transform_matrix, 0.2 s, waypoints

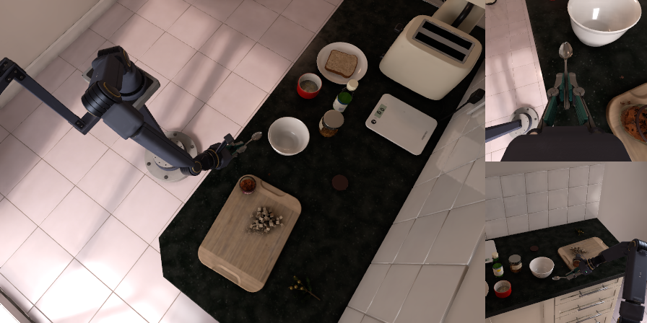R 579 44 53, 22 77 -59, 96 -27 0, 6. Camera 821 -250 1029, -20 25 -95, 81 58 -2
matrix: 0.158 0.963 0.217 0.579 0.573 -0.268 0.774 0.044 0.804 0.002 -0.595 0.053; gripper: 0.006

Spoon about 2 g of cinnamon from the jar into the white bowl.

matrix: 0.172 0.965 0.199 0.586 0.643 -0.263 0.719 0.036 0.746 0.004 -0.666 0.080; gripper: 0.000
